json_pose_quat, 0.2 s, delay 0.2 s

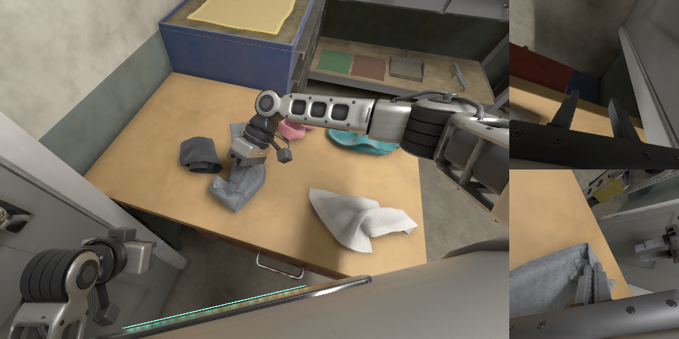R 373 -16 855, -47 54 -70, -46 53 71, 3. L 281 192 833, 39 -12 -91, 29 96 0, 46. Base. Head -12 57. Camera 108 -14 1338, 53 -11 -84, -20 -98 0
{"right": {"position": [0.373, -0.016, 0.855], "rotation": [0.137, 0.321, -0.864, -0.361], "gripper": 0.003}, "left": {"position": [0.281, 0.192, 0.833], "rotation": [0.206, 0.144, 0.968, -0.030], "gripper": 0.046}, "base": [0.000, 0.000, 0.000], "head": [-0.201, 1.001]}

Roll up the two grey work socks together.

{"right": {"position": [0.389, -0.036, 0.838], "rotation": [0.151, 0.300, -0.844, -0.417], "gripper": 0.002}, "head": [-0.199, 1.001]}
